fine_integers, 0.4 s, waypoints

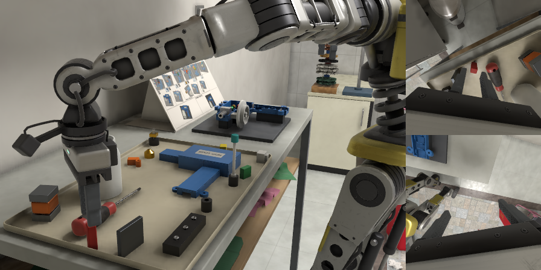R 330 -309 221, 0 0 -100, 71 -71 0, 110. L 190 747 72, 0 0 -100, 94 -33 0, 32. Base. Camera -328 1050 391, 64 -70 -31, -74 -68 1
33014,-30937,22093,29027,11978,2,11000,18975,74664,7235,25560,18176,19,3190,0,0,0

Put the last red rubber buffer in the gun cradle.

33016,-30932,22094,29026,11980,1,11000,19113,74717,4924,25314,18668,3,3190,4,-4,-3
